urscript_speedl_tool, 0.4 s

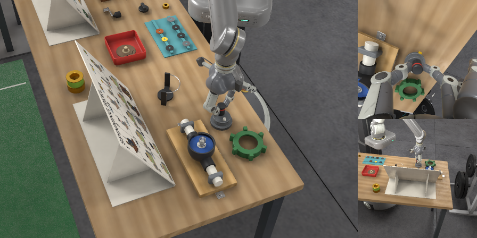R 169 1204 1089, 3 100 3, 70 -5 71, 22, tips 0 -24 176, 30 123 158, 0 21 178, -30 121 160. Camera 1272, 2 76 65, 100 -3 0

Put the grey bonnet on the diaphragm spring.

speedl(in_tool([-0.001, -0.003, -0.053, 0.00, 0.00, 0.00]), a=5)
rq_move(246)
set_thumb([0.000, 0.021, -0.008])
set_index([0.000, -0.021, 0.016])
set_middle([0.000, -0.034, -0.016])
set_ring([0.000, -0.028, 0.023])
